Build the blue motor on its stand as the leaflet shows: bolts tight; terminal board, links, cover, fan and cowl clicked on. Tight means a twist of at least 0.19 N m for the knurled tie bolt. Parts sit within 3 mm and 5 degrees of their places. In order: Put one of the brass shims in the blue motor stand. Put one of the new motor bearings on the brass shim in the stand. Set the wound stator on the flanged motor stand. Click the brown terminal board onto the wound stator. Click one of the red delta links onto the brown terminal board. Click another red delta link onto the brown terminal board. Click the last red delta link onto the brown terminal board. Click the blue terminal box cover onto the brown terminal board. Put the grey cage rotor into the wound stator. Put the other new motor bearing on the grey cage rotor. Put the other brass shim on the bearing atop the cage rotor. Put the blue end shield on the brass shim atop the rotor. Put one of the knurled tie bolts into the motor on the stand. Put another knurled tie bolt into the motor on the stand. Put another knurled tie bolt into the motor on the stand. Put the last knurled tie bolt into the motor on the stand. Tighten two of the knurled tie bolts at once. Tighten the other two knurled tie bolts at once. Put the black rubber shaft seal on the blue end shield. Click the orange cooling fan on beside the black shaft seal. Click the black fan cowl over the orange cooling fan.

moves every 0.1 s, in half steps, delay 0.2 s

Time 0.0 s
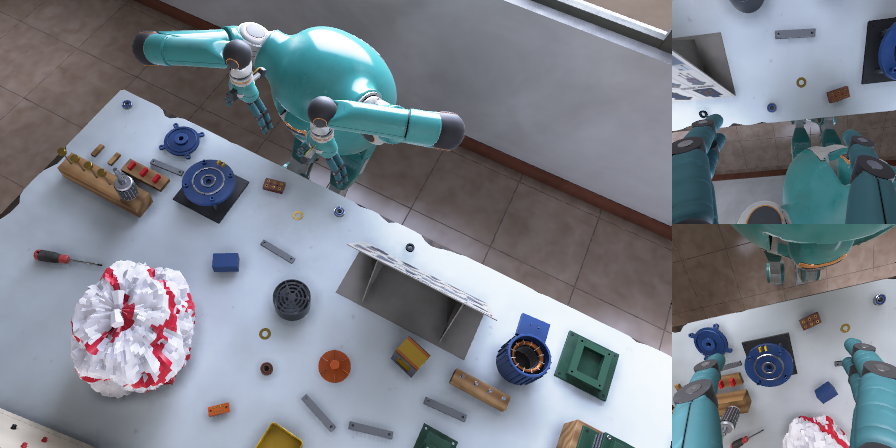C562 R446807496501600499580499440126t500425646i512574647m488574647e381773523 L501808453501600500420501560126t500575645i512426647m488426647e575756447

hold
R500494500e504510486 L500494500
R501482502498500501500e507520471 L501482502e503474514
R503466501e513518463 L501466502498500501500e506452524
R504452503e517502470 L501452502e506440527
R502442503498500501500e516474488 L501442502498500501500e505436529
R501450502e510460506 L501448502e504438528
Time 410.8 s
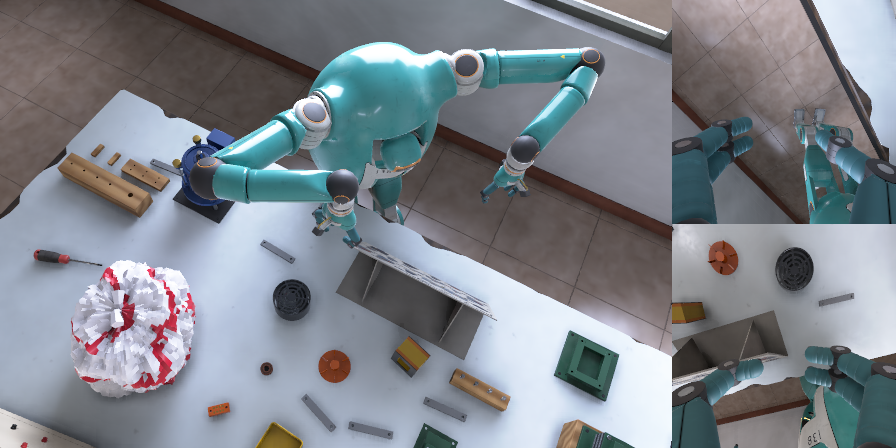C562 R512801399500600500425500566040t500471629i512528631m488528630e439755408 L635842456500600500409500458067t500543642i512459643m488459643e678764514

R501500489500498500500 Lt500505503i500495503m500495503
R502502472500494500500 Lt500513503i500487503m500487503
R503506451500488500500 Lt500520503i500480503m500480503
R503512428500484500500 Lt500521501i500479501m500480501
R503530413500480500500 Li500484500m500484500
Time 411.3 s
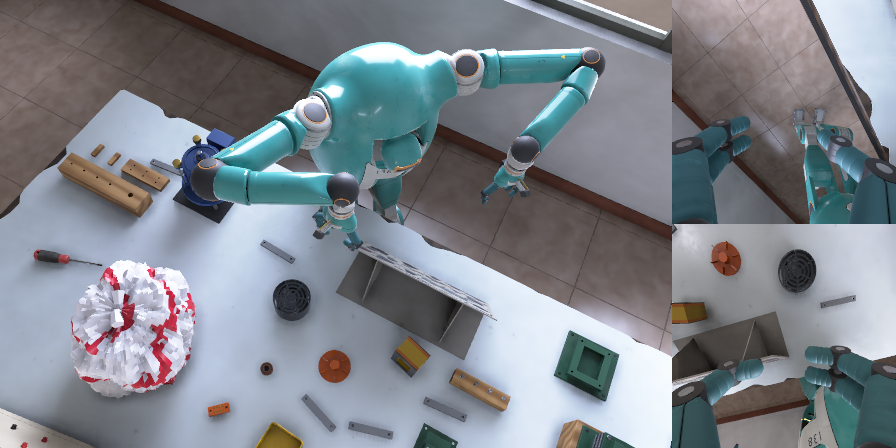C562 R513801396500600500424500565040t500471629i512528631m488528630e440756407 L635842456500600500409500458077t500548644i512454646m488454645e678764514

R506550403500476500500 Lt500509500
R506566403498474499500 Lt500504500
R505576405498474499500 Lt500501500
R503578409497474501500
R505580410497474501500e534536474
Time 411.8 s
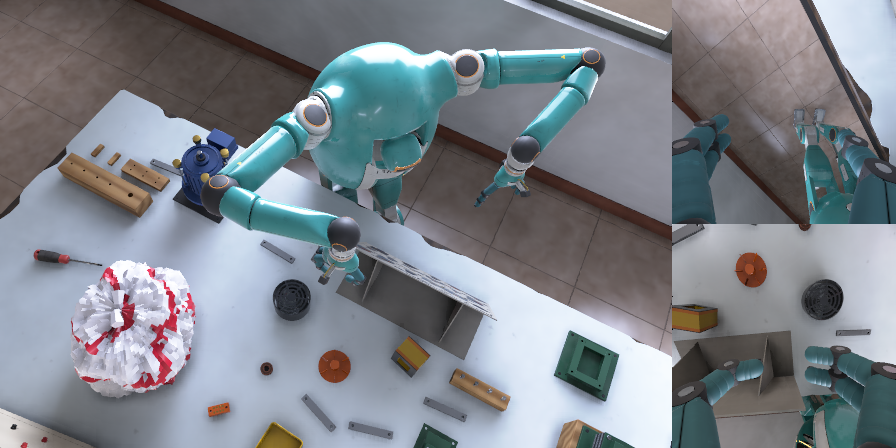C562 R514812372500600501412500548040t500471629i512528631m488528630e445763401 L635842456500600500409500458120t500570646i512432647m488432646e678764514

R506580408498474499500
R505580410498474499500
R506584412498474499500
R505588418496474498500
R504598436496474500500
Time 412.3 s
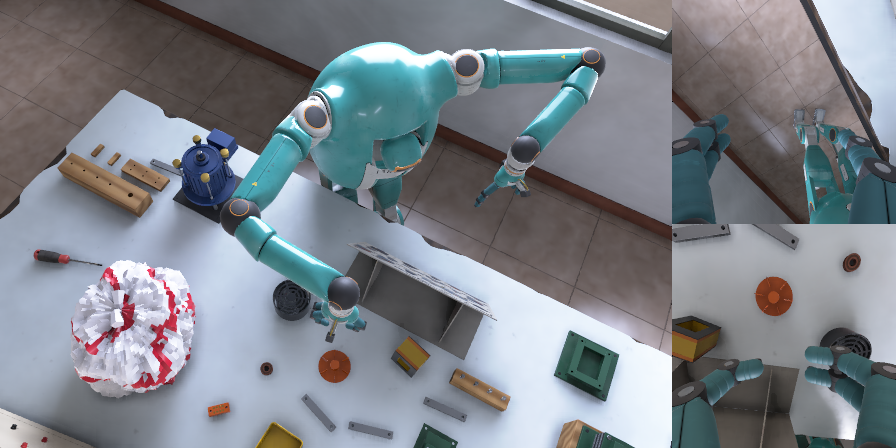C562 R514833347500600502403499526040t500471629i512528631m488528630e456775393 L635842456500600500409500458120t500569645i512432647m488432646e678764514

R503604457497474501500
R503598479498478499500
R501582494496486498500
R501558498498492499500
R502534501
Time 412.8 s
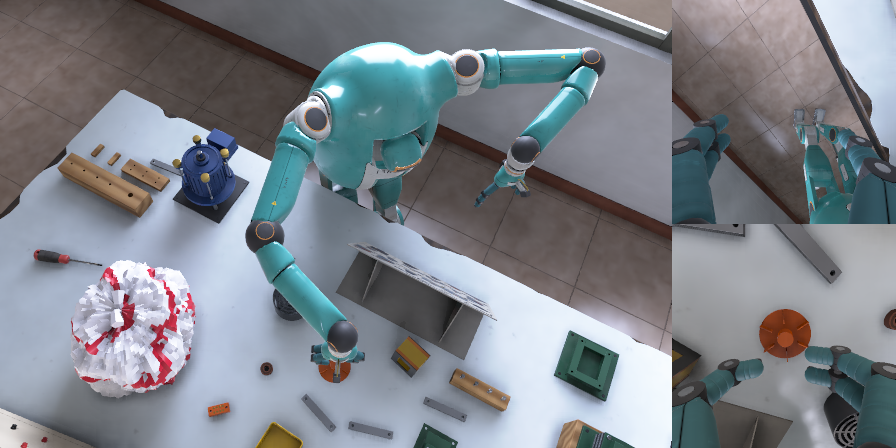C562 R515860332500600501400500503040t500471629i512528631m488528630e469789389 L635842456500600500409500458120t500569645i512432647m488432646e678764514

R502516501498500499500
hold
hold
hold
R497506501
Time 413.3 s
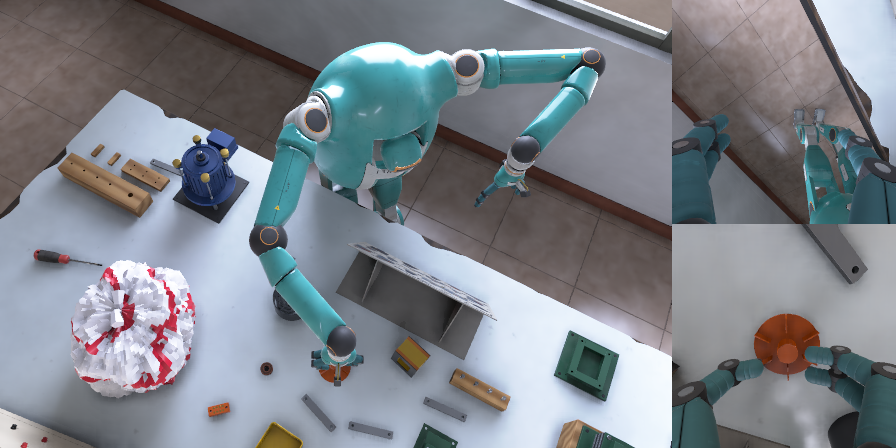C562 R515868332500600500400500499040t500471629i512528631m488528630e470793389 L635842456500600500409500458120t500569645i512432647m488432646e678764514

R496512500500502500500
R495520502
R496526503
R496524503
R499516502
